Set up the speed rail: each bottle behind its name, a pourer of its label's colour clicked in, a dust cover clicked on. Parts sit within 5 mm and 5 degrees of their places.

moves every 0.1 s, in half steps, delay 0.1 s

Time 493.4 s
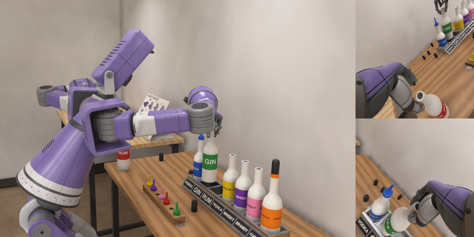C513 R543602615500600500575501566019t515527624i523562626m505562626r490543555e523562523 L426607694500600500402500481055t515488625i523418625m507418626r490460566e338566655

hold
hold
hold
hold
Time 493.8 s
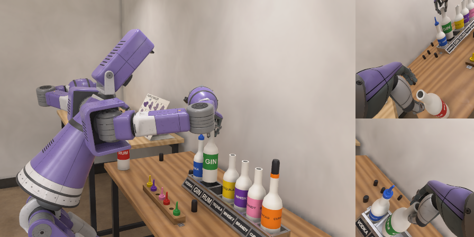C513 R543602615500600500575500566019t515527624i523562626m505562626r490543555e523563523 L426607694500600500402500481055t515488625i523418625m507418626r490460566e338566655

hold
L503498499
hold
hold
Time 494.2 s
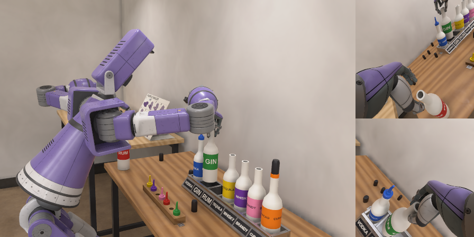C513 R543602615500600500575500566019t515527624i523562626m505562626r490543555e523563523 L426607694500600500402500481055t515488625i523418625m507418626r490460566e338566655

hold
R500504500 L497516501t500495500i500505500m500505500
R499514502 L497534501
R499522502 L497548501t500495500i500505500m500505500
